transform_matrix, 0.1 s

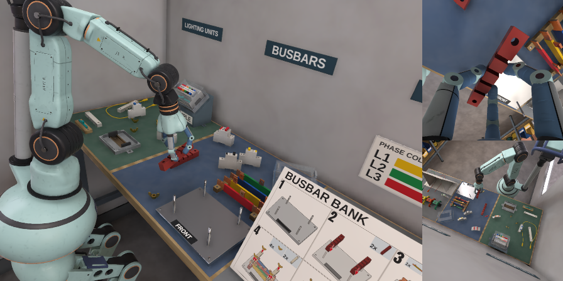R 249 -258 145, 15 -12 -98, 21 -97 15, 32, tips 0 -20 150, 23 13 146, -23 13 147. Base. Camera -229 -891 654, 61 62 -50, 74 -66 9
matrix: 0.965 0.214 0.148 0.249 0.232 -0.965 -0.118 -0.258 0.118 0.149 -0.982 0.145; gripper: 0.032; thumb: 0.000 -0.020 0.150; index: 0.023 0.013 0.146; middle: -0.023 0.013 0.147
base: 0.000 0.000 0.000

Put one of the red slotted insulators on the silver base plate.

matrix: 0.989 0.119 0.088 0.234 0.127 -0.988 -0.087 -0.312 0.076 0.098 -0.992 0.138; gripper: 0.018; thumb: 0.000 -0.009 0.146; index: 0.021 0.005 0.145; middle: -0.021 0.006 0.145
